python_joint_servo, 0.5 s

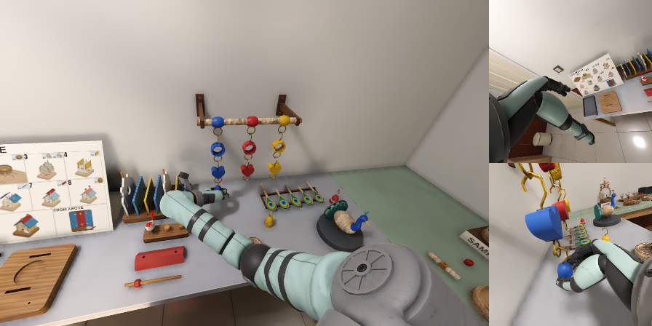R joints 40 11 -10 71 77 139 -75, 561 -364 83, 59 -62 -51, -73 -68 -2, 24, tips 13 19 104, 18 54 105, 4 56 105. L joints 146 72 -76 86 157 -135 100, 392 201 634, 0 0 -100, -100 0 0, 81, tips 13 10 103, 18 -89 104, 3 -89 105. Torso joints 257. Base. Head -41 31. Camera 120 -59 600, 58 -57 -58, -66 -75 7
right.servo_j([0.699, 0.187, -0.182, 1.234, 1.339, 2.430, -1.309])
right.gripper.move(0.024)
right.move_thumb(0.013, 0.019, 0.104)
right.move_index(0.018, 0.054, 0.105)
right.move_middle(0.004, 0.056, 0.105)
left.servo_j([2.551, 1.259, -1.326, 1.504, 2.740, -2.364, 1.740])
left.gripper.move(0.081)
left.move_thumb(0.013, 0.010, 0.103)
left.move_index(0.018, -0.089, 0.104)
left.move_middle(0.003, -0.089, 0.105)
torso.move(0.257)
base.move(0.000, 0.000, 0.000)
head.move(-0.721, 0.540)

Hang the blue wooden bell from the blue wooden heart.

right.servo_j([0.707, 0.166, -0.134, 1.224, 1.333, 2.450, -1.416])
right.gripper.move(0.009)
right.move_thumb(0.013, 0.028, 0.102)
right.move_index(0.017, 0.049, 0.104)
right.move_middle(0.004, 0.051, 0.104)
head.move(-0.719, 0.540)
